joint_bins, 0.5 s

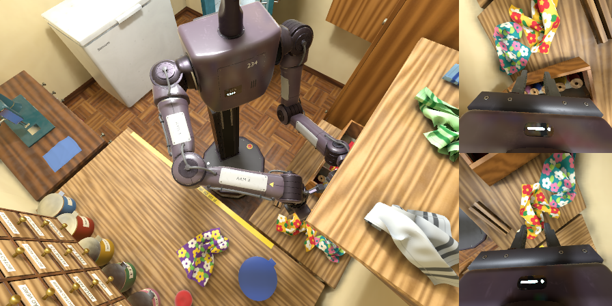R joints 80 12 -91 73 -63 -15 55, 582 53 1012, 27 25 -93, 96 -1 28, 36. L joints 19 -3 2 95 -3 -98 -89, 588 206 1012, 28 -5 -96, -96 1 -28, 34. Torso joints 861. Base. Camera 611 -226 1879, -39 13 -91, 39 92 -4

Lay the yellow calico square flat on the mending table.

128 129 128 128 128 128 128 82 128 128 127 128 128 128 129 79 128 126 126 119
